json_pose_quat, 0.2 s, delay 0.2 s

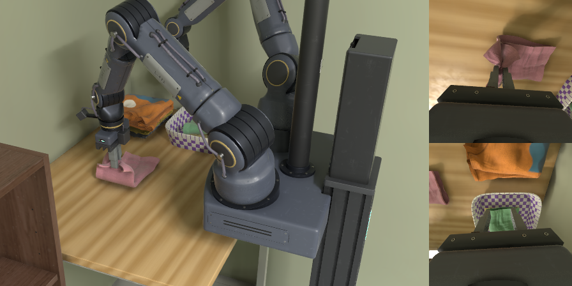R 459 -357 160, 0 0 -100, 10 -100 0, 45. L 488 11 77, 1 -8 -100, 1 -100 8, 8. Base. Camera -229 1159 866, 30 -83 -48, -93 -36 3
{"right": {"position": [0.459, -0.357, 0.160], "rotation": [0.002, 0.999, 0.048, -0.001], "gripper": 0.045}, "left": {"position": [0.488, 0.011, 0.077], "rotation": [0.041, 0.999, 0.003, 0.003], "gripper": 0.008}, "base": [0.000, 0.000, 0.000]}

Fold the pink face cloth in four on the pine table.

{"right": {"position": [0.459, -0.358, 0.160]}, "left": {"position": [0.485, -0.034, 0.085], "rotation": [0.028, 1.000, 0.001, 0.002], "gripper": 0.004}}
